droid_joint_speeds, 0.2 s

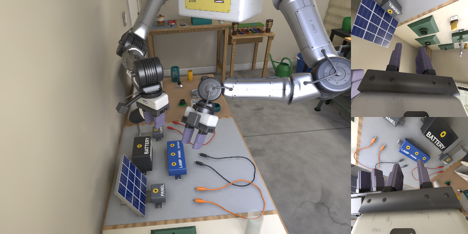R joints 48 -2 -63 76 41 -100 63, 492 87 264, 0 0 -100, 0 -100 0, 32. L joints 25 45 -60 115 13 -72 65, 459 211 216, 56 1 -83, 0 100 1, 32. Torso joints 768. Base. Camera 890 556 697, -60 -57 -57, -66 75 -6

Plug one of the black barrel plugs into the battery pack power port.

[0.15, 0.00, 0.14, 0.28, 0.12, -0.36, 0.11, 0.66, -0.05, 0.13, -0.21, 0.18, 0.09, 0.15, -0.41, 0.65, 0.000, 0.000, 0.000, 0.00]
